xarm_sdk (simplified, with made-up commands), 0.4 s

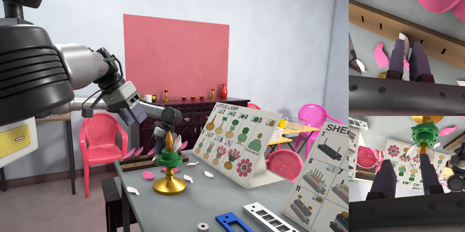R 456 32 1060, 47 23 -85, -73 64 -23, 38. L 491 365 843, -35 -16 -92, 84 37 -39, 12. Base. Camera 580 -598 1178, -2 98 -17, 100 2 0
right.set_servo_cartesian([455.9, 31.9, 1059.9, -164.9, 27.9, -124.1])
right.set_gripper_position(343)
left.set_servo_cartesian([490.9, 365.2, 842.7, -157.3, 0.1, 114.0])
left.set_gripper_position(113)
base.move(0.0, 0.0, 0.0)

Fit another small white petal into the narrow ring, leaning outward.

right.set_servo_cartesian([455.9, 31.5, 1059.0, -164.9, 27.9, -124.1])
left.set_servo_cartesian([490.8, 364.9, 841.9, -157.4, 0.1, 114.1])
left.set_gripper_position(4)
base.move(0.0, 0.1, 0.0)
